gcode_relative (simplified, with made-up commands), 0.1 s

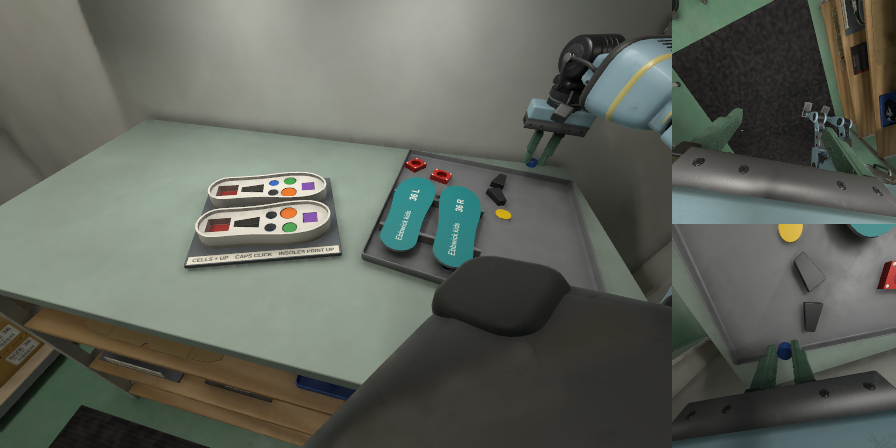R 319 -784 78, 0 0 -100, 90 43 0, 20. L 359 480 320, 0 0 -100, 0 -100 0, 110. Base. Head -41 44. Camera 186 -55 425, 54 -48 -69, -66 -75 0

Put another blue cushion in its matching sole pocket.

T1 G91 G1 X9.5 Y20.4 Z0.6 A0.2 B0.0 C1.1 S14.9
